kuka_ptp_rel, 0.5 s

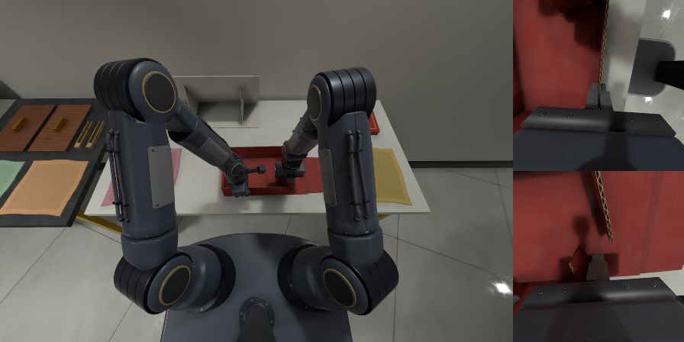R joints -26 59 -24 108 3 20 8, 427 -126 22, 0 0 -100, 2 -100 0, 0. L joints -21 51 -4 120 -27 11 -44, 368 37 55, 3 -21 -98, -100 -3 -3, 3. Torso joints 560. Base. Head 0 60. Camera 40 0 777, 50 0 -87, 0 -100 0

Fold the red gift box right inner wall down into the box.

R: PTP_REL {A1 -5.42, A2 0.83, A3 0.42, A4 3.81, A5 1.75, A6 -2.76, A7 3.86}
R: GRIP(1.2)
L: PTP_REL {A1 0.40, A2 -0.16, A3 0.31, A4 -0.19, A5 0.00, A6 0.47, A7 -0.22}
L: GRIP(3.0)
